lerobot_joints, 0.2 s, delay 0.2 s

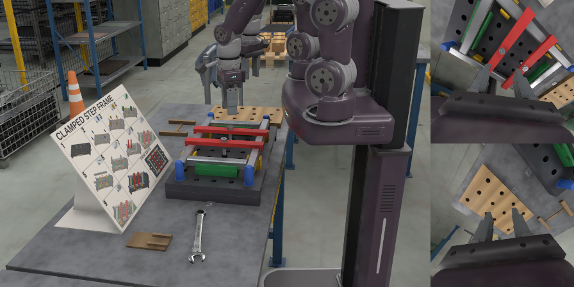R joints 48 -3 27 125 0 31 0, 233 -384 180, 0 0 -100, 75 67 0, 42. L joints -33 1 30 112 0 37 -132, 316 18 191, 0 -1 -100, 25 -97 1, 50. Torso joints 728. Base. Camera 316 1304 643, 3 -91 -40, -100 -2 -3
{"right_j1.pos": 48.5, "right_j2.pos": -2.9, "right_j3.pos": 27.4, "right_j4.pos": 124.5, "right_j5.pos": 0.0, "right_j6.pos": 30.6, "right_j7.pos": -0.3, "right_grip.pos": 44, "left_j1.pos": -33.4, "left_j2.pos": 0.8, "left_j3.pos": 29.8, "left_j4.pos": 111.7, "left_j5.pos": 0.4, "left_j6.pos": 37.4, "left_j7.pos": -132.1, "left_grip.pos": 53, "t1.pos": 728.0, "forward.pos": 0.0, "left.pos": 0.0, "turn_left.pos": 0.0}

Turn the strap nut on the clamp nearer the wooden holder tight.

{"done": true}
